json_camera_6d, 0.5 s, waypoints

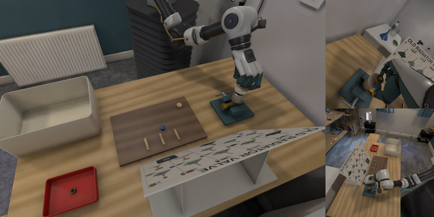R 292 -82 611, 2 64 77, 43 69 -58, 10, tips 17 28 107, 18 63 108, 7 45 63, -10 42 56, -22 41 51. Base. Camera 584, -1 -61 -79
{"arm": {"position": [0.292, -0.082, 0.611], "rotation": [0.901, -0.349, 0.259, 0.434, 0.689, -0.581], "gripper": 0.010, "thumb": [0.017, 0.028, 0.107], "index": [0.018, 0.063, 0.108], "middle": [0.007, 0.045, 0.063], "ring": [-0.010, 0.042, 0.056], "little": [-0.022, 0.041, 0.051]}, "base": [0.000, 0.000, 0.000]}

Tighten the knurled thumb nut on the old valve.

{"arm": {"position": [0.292, -0.083, 0.611], "rotation": [0.972, 0.179, -0.153, -0.236, 0.747, -0.622], "gripper": 0.000, "thumb": [0.018, 0.041, 0.100], "index": [0.020, 0.050, 0.101], "middle": [0.007, 0.045, 0.063], "ring": [-0.011, 0.043, 0.056], "little": [-0.022, 0.041, 0.051]}, "base": [0.000, 0.000, 0.000]}
